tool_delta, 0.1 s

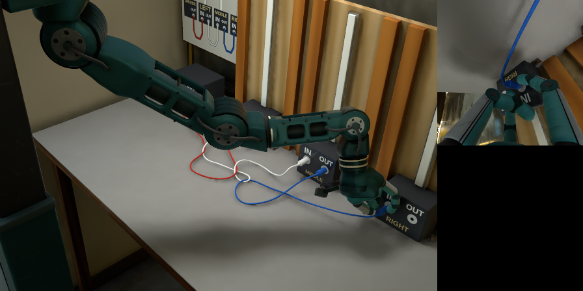R 379 757 864, 57 82 12, 50 -45 74, 32, tips 0 30 107, 19 11 153, -19 11 152. Base. Camera 1638, 0 56 83, 100 -1 0

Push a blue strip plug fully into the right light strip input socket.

R500494498500498503499t500500500i500500500m500500500 B500500500
